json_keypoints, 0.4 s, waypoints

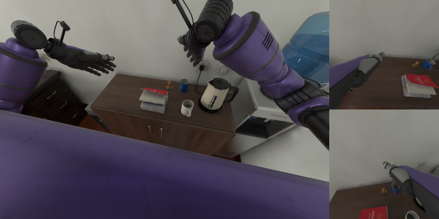R 716 119 338, 7 63 -77, 91 -36 -21, 54, tips 99 181 130, 47 254 166, 8 269 179, -31 254 170, -69 213 152. L 601 479 245, -8 -59 -80, -89 -31 32, 52, tips 97 -182 130, 47 -251 170, 8 -269 178, -31 -253 170, -70 -215 149. Camera 120 16 682, 59 13 -80, 22 -98 0
{"right": {"points": [707.3, 43.0, 430.3, 682.2, 132.2, 345.5, 749.5, 105.6, 329.9], "thumb": [99.1, 181.2, 130.3], "index": [46.9, 254.3, 166.2], "middle": [7.7, 268.7, 178.5], "ring": [-30.9, 253.8, 170.4], "little": [-69.1, 212.8, 152.4]}, "left": {"points": [610.8, 550.3, 341.6, 569.0, 468.1, 256.8, 633.3, 490.7, 233.7], "thumb": [97.1, -181.6, 129.7], "index": [46.9, -251.0, 169.6], "middle": [7.6, -268.6, 178.2], "ring": [-30.8, -253.3, 170.1], "little": [-70.2, -215.0, 148.7]}}

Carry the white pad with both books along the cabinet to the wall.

{"right": {"points": [683.9, 45.9, 396.8, 668.1, 155.9, 338.5, 729.4, 125.4, 311.0], "thumb": [97.0, 182.1, 130.3], "index": [46.8, 254.8, 165.7], "middle": [7.6, 268.3, 179.2], "ring": [-30.8, 253.4, 170.0], "little": [-69.9, 216.7, 146.9]}, "left": {"points": [607.0, 508.7, 315.9, 573.9, 403.4, 256.4, 632.9, 429.0, 222.7], "thumb": [97.2, -181.7, 129.6], "index": [47.0, -251.4, 169.7], "middle": [7.6, -268.8, 178.1], "ring": [-30.8, -253.5, 170.0]}}
